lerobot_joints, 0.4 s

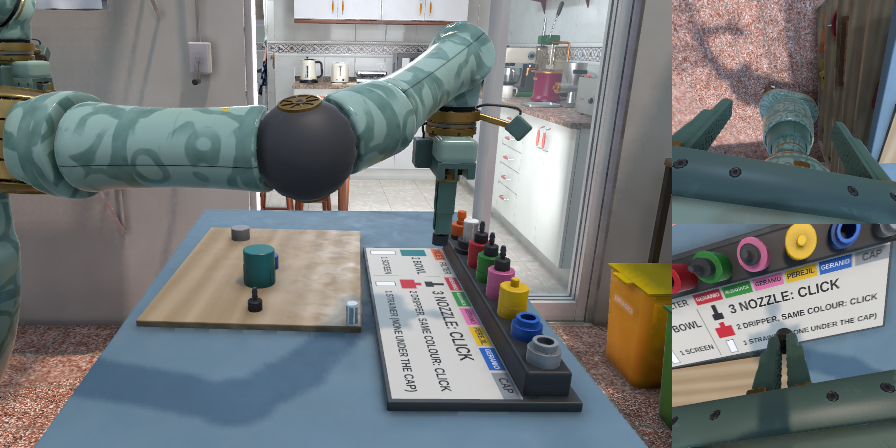R joints 88 93 -62 79 -140 132 9, 365 -647 159, 1 2 -100, -95 -32 -1, 8. L joints 128 35 -94 108 153 -115 111, 440 130 231, 0 0 -100, 0 -100 0, 110. Torso joints 266. Base. Camera -382 -745 384, 91 30 -30, 32 -95 1
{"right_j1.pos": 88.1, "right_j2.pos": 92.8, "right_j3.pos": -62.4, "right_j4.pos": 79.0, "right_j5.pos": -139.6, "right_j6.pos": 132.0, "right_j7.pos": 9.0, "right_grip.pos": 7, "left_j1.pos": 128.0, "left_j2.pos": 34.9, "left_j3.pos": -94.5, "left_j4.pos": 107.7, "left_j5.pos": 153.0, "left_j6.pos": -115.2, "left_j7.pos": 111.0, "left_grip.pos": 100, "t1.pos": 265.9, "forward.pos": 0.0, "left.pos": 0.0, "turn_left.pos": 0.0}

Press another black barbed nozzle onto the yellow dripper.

{"right_j1.pos": 94.7, "right_j2.pos": 83.6, "right_j3.pos": -62.3, "right_j4.pos": 49.8, "right_j5.pos": -154.4, "right_j6.pos": 134.3, "right_j7.pos": -14.8, "right_grip.pos": 0, "left_j1.pos": 127.7, "left_j2.pos": 34.9, "left_j3.pos": -94.5, "left_j4.pos": 107.7, "left_j5.pos": 152.7, "left_j6.pos": -115.0, "left_j7.pos": 110.9, "left_grip.pos": 100, "t1.pos": 267.5, "forward.pos": 0.1, "left.pos": 0.0, "turn_left.pos": 0.0}
